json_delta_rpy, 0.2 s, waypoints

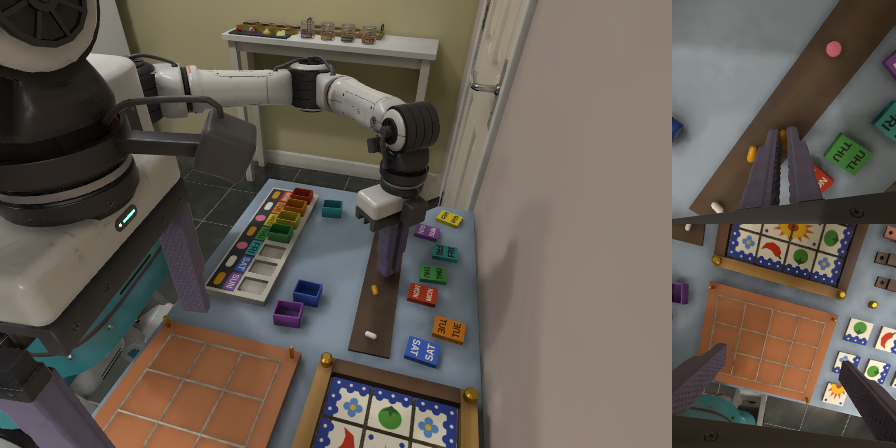R 318 -208 224, 0 0 -100, 0 -100 0, 128. L 511 138 31, 0 0 -100, 76 65 0, 9. Base. Camera 474 -357 504, -9 78 -62, 99 14 3

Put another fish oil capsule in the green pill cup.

{"right": {"position": {"x": -0.3, "y": -0.7, "z": -0.4}}, "left": {"position": {"x": -9.9, "y": -1.4, "z": 20.0}, "rotation": {"roll": 0.1, "pitch": 0.2, "yaw": 0.0}, "grip": 0.06}, "base": {"forward": 0.0, "left": -0.2, "turn_left": 0.0}}
